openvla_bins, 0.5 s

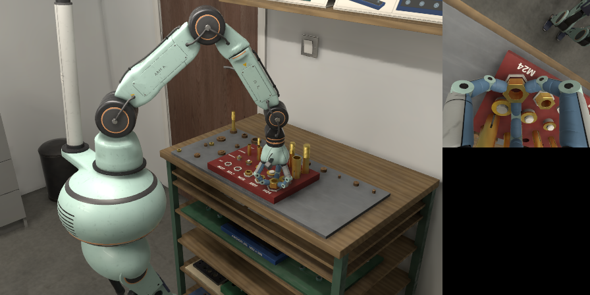R 178 122 1576, 3 90 44, -65 -31 69, 31, tips 0 -24 132, 20 11 131, -20 11 132. Base. Camera 1681, -3 -90 -44

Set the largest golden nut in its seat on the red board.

128 130 130 128 125 126 29 128 128 128 128 128 128 128 128 128 128 128 128
